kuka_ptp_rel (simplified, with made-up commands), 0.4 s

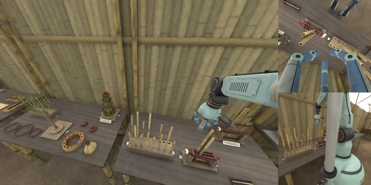R joints 7 10 100 1 64 -95, 446 -51 414, 0 1 -100, 3 100 1, 32, tips 0 -23 147, 21 12 147, -21 12 147. Torso joints 303. Base. Head 11 34. Camera 58 227 854, 82 16 -56, 19 -98 0

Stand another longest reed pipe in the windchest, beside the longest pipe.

PTP_REL {A1 -11.73, A2 -1.24, A3 2.34, A4 -1.51, A5 -1.07, A6 -2.95}
GRIP(31.9)
